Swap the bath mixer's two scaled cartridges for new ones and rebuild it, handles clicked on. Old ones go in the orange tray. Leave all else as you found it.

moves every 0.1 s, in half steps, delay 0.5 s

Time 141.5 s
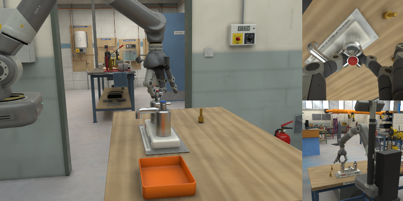C511 R503545527500600500561500579016t500479674i530603674m500518677r470603674e422433492

Rt500521491m500467483
Rt500524490m500463480
Rt500527487i500506496m500459476r500506496
Rt500529485m500455472
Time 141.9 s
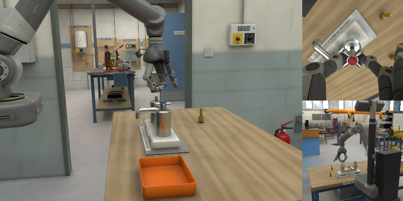C511 R503538527500600500561500579017t500478675i530603673m500519678r470603673e419432491

Rt500529486
R500500498
R500500498
hold
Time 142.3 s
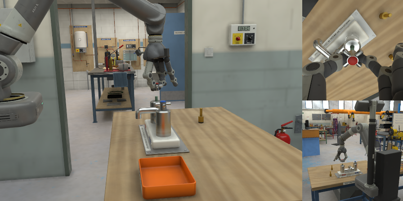C511 R503537527500600500561500579017t500479675i530601674m500518677r470601674e419431491

hold
R525508510502486500500
R549518522502472498500
R568532529502468498500
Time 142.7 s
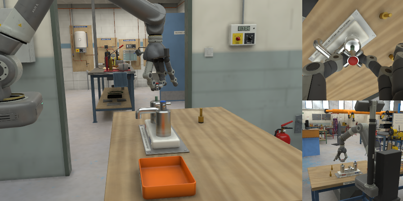C511 R503538527500600500561500579016t500479674i530602674m500519677r470602674e419431491

R574540532504468499500
R572550529505470497500
R568560529503474496500
R559570525503476496500
R549578522505478497500
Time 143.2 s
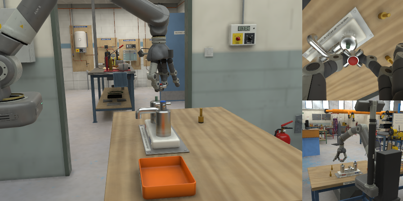C511 R509540529500600501552499585016t500479674i530602674m500519677r470602674e424435492

R538584514504482499500
R529588510502484498500
R515580506503490496500
R506562503503494496500
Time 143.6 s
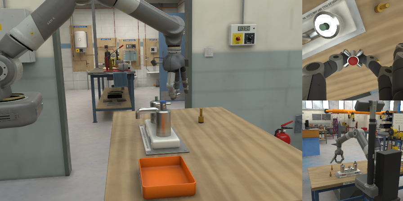C511 R525551536500600503532497595016t500479674i530602674m500519677r470602674e439449496

R500542500
R500532500
R500522500
R498516500
